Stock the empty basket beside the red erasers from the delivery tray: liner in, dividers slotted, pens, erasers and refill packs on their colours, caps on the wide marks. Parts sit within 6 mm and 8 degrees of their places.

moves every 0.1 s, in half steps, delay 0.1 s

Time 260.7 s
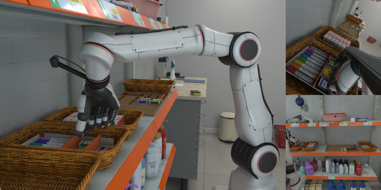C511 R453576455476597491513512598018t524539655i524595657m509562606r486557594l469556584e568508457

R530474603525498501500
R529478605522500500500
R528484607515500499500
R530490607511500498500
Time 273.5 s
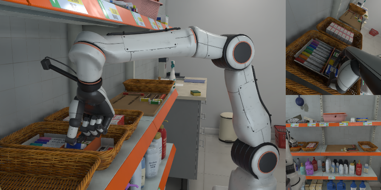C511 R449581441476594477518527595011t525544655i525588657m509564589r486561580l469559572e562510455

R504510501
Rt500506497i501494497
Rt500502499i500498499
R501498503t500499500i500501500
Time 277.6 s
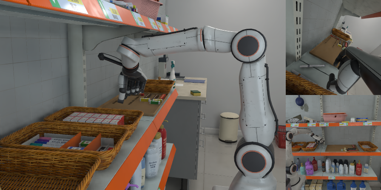C511 R478572556484598513522490597019t524538655i524595657m509562606r486557593l470555584e580506468

R528512607501502496500
R529512605503502497500
R529514605503502497500
R530514603
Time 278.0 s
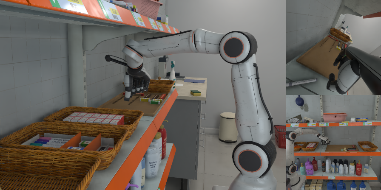C511 R484574579487598513522490597019t524538655i524595657m509562605r486557593l470555584e574507475

R531514606503500499500
R531512606503500499500
R531512606
R530514603503502499500
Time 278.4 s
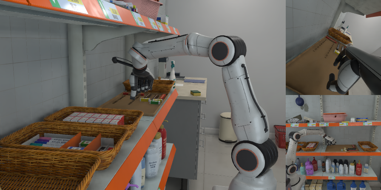C511 R490577602489599512522490597019t524538655i524595657m509562606r486557593l470555584e569511485

R531514604504502500500
R531514604
R533514604504500500500
R532516602504500500500
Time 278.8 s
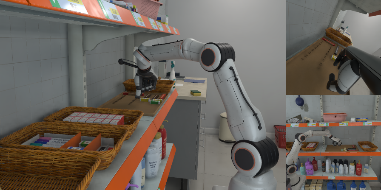C511 R496581624490599513522490597019t524538655i524595657m509562606r486557593l470555584e564516498

R532516597506500500500
R529516588
R523514569506500502500
R515510551
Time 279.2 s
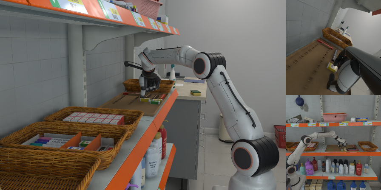C511 R502585644490598514522488597019t524538655i524595657m509562606r486557593l470555584e561525512

R510504531
R506502517
R504500506
hold
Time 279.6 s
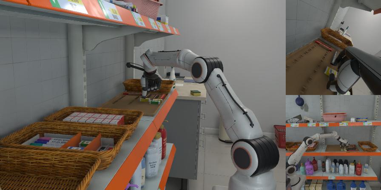C511 R504586651489598516522487597019t524538655i524595657m509562606r486557593l470555584e560530517

hold
hold
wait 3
R500496496
R500496494
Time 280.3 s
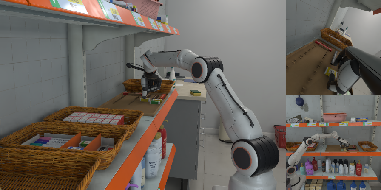C511 R504586651489598516522487597019t524538655i524595657m509562606r486557593l470555584e560530517

hold
hold
hold
R501500498
R503504497
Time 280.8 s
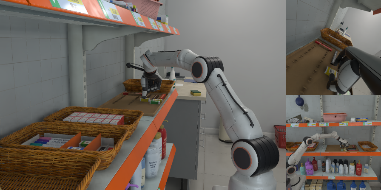C511 R504586650489598516522487597019t524538655i524595657m509562606r486557593l470555584e560529517

R504508495
R504508495
R501508496
R501508496
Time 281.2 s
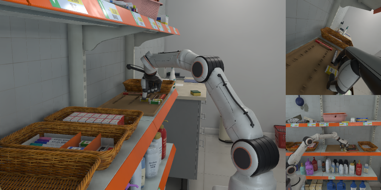C511 R504588650489598516522487597019t524538655i524595657m509562606r486557593l470555584e560529516

R501508496
R501508498
R501506498
hold
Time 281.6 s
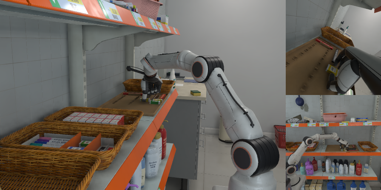C511 R504591650489598516522487597019t524538655i524595657m509562606r486557593l470555584e560529516

hold
Rt500501500i500499500
Rt501507500i501494500
Rt501512500i502488500
Ri501488500
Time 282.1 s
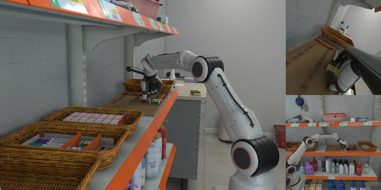C511 R504591650489598516522487597014t524542655i525592657m509562605r486557593l470555584e560529517

Rt500496499i500499499
Rt500499497i500497497m500500498r500500499l500500499
Rt501503496i501495496m500499495r500500496l501500496
Rt501507497
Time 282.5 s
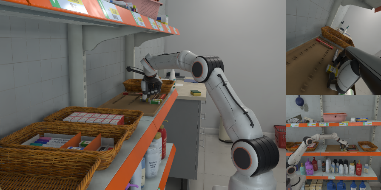C511 R504591650489598516522487597012t524541654i525588656m509562604r486557593l470555584e560529517

Rm500500495r500500496l501501496
Rt501508498i501493498m500500495r500500496l501501496
Rr500500496
Rm500500496r500501496l500501497
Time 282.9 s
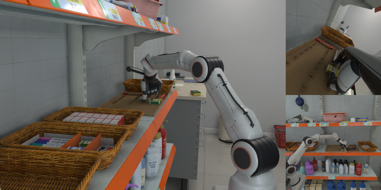C511 R504591650489598516522487597011t524542654i525587656m509562597r486557587l470556578e560529517

Rt501508497m500500496r499501496l500501497
hold
R502486494m500501496r499501497l500501497
R501468492
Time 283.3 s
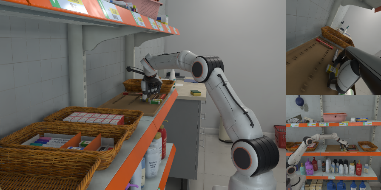C511 R504591650489598516522487597011t524542655i525587656m509562593r486557583l470558575e560529517

R492456471498500499500
R480460439495500496500m500502498r500502498l500501499
R473468413493498495500
R469474401493496495500
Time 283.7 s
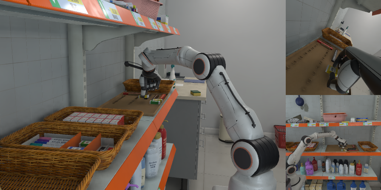C511 R501583641491599514522488597012t525543655i525587657m509564589r486559580l469559573e561526513

R469480396493496495500i501493497r500502499
R467484396494496493500
R467488394494496493500
R466488391495496496500
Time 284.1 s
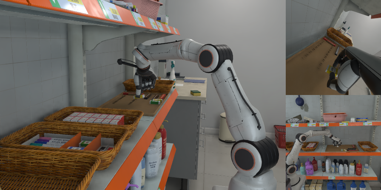C511 R494580619494599511518490598012t525543655i525587657m509564589r486561579l469559572e562518500

R467490394497494497500
R467490394499494497500
R468488392498494499500
R466486391498494499500
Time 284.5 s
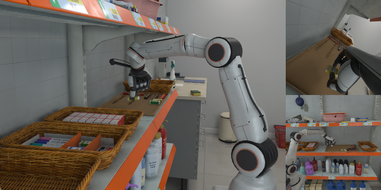C511 R487578597495599511515490598012t525543655i525587657m509564589r486561579l469559572e566512487

R467484394501494498500
R467484394501494498500
R466482391502492501500
R467482394504492501500
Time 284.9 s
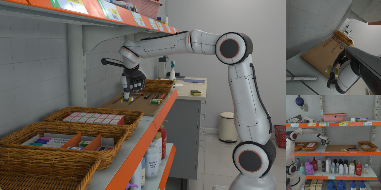C511 R480574574495599513510488599012t525543655i525587657m509564589r486561579l469559572e571508477

R470482393506494502500
R469484394507494503500
R468484392505494504500
R472484393503494503500
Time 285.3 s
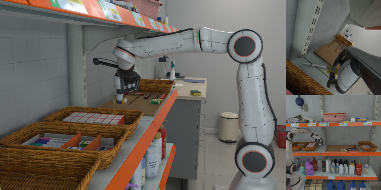C511 R473571551492598519506481598012t525543655i525587657m509564589r486561579l469559572e577506469

R470488393
R470492393500496500500
R469496394
R474496394497498501500
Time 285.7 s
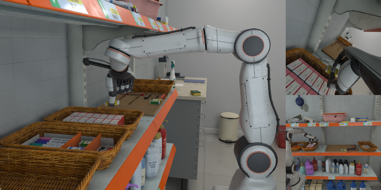C511 R467568528490597522504478598012t525543655i525587657m509564589r486561579l469559572e580506466

R474498392497500503500
R476500395495500502500
R476502393492502503500
R481502392492502503500
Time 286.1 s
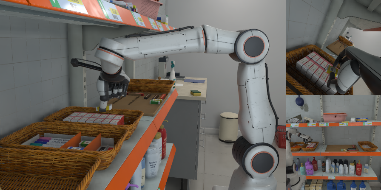C511 R461568505488597521504479598012t525543655i525587657m509564589r486561579l469559572e577506463

R482506395492504505500
R482508395489504507500
R482516395483506504500
R483522397478506502500
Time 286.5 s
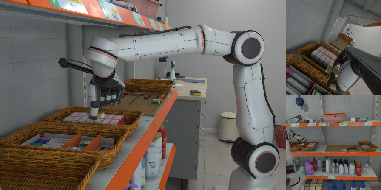C511 R457569481485597516509485598012t525543655i525587657m509564589r486561579l469559572e572507460

R482528406473508503500
R483528415470508501500
R486524430471506502500
R489516451476504502500
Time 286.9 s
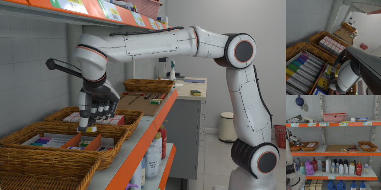C511 R453575460484599500515503599012t525543655i525587657m509564589r486561579l469559572e564509456

R494510470483502500500
R497506484487502500500
R498502493
hold
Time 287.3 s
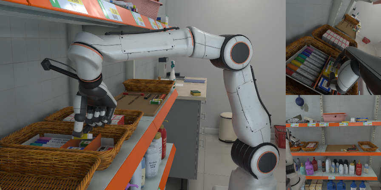C511 R452578454484598490518513598012t525543655i525587657m509564589r486561579l469559572e561510455

hold
hold
R504498501
hold
hold
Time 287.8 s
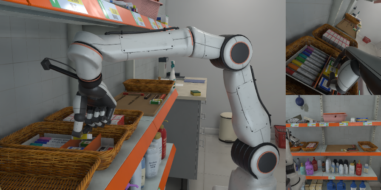C511 R452578453484598489518514597012t525543655i525587657m509564589r486561579l469559572e561510455

hold
hold
hold
R502500505
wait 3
R504506501499504504500
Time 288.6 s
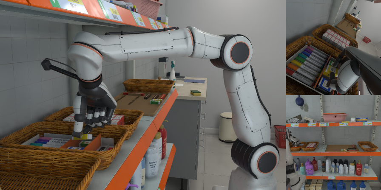C511 R452578454484598489518514597012t525543655i525587657m509564589r486561579l469559572e561510456

R504518500497506507500
R506524500495506507500
R504524500496504505500
R504518501499502504500
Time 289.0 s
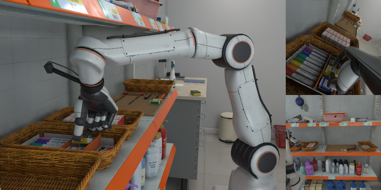C511 R452582453480597488520516597012t525543655i525587657m509564589r486561579l469559572e563510456

R502512501
R504506501
hold
hold
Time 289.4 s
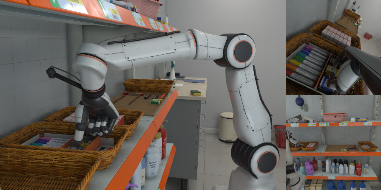C511 R452585453478597488521517596012t525543655i525587657m509564589r486561579l469559572e564510456

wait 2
R501500503
R501502503t500505498i501494497
hold
R504500501t500504499i501496498
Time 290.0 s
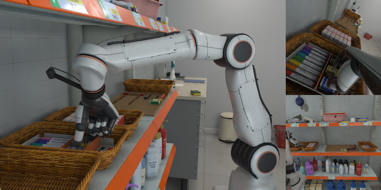C511 R452585453478597488521517596012t524542655i525587657m509564589r486561579l469559572e563510456

Rt500501500i500499500
Rt500499500i500501500
R502500501500502500500
Rt500498500i500503500
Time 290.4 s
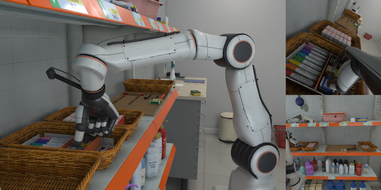C511 R452585453479597488521517596013t524542655i525588657m509564589r486561579l469559572e564510456

hold
hold
hold
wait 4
R507478505t500497500i499505500m500499503r500499502l500499502
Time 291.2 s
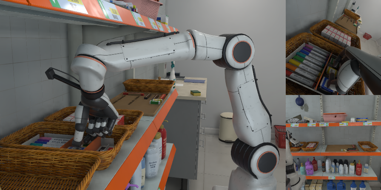C511 R452585453479597488522516596016t524541655i525590657m509564589r486561579l469559572e563510456

R510456512506500500500m500499504l500500504
R521444536517500500500t500498500m500497512r500497508l501497507
R532450557528500500500m500498511r500498505l501498504
R539458579530500499500m500500510r500496506l502496505
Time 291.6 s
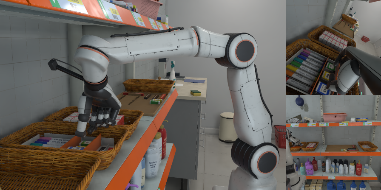C511 R455577459479598496521508597019t524538655i524595657m509561598r486558585l469557578e565509456

R542468588527502497500r500498505l501498504
R540476598520502497500m500500503r500498504
R539484600514502497500r500500503l500500502
R540490603510502495500r500501502l500501502
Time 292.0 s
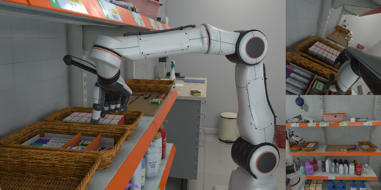C511 R463571479480597512521492597019t524538655i524595657m509562605r486555591l470554583e574507460

R540492605508502497500
R540494605505502498500r500501502
R540498605505502498500
R540500605503502497500
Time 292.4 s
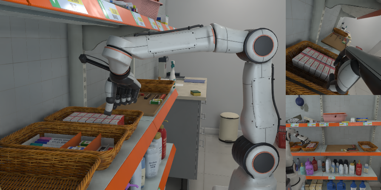C511 R471569501482597516522489597019t524538655i524595657m509561605r486557593l470555584e583505463

R540500605501502496500
R539500607501502496500
R540502605
R540502605501502498500
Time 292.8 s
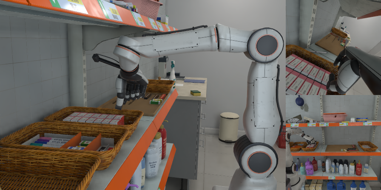C511 R479570524485598515522489597019t524538655i524595657m509561605r486557594l470555584e588505464

R539502607501502496500
R538506604
R538508604503502499500
R540508605503502499500
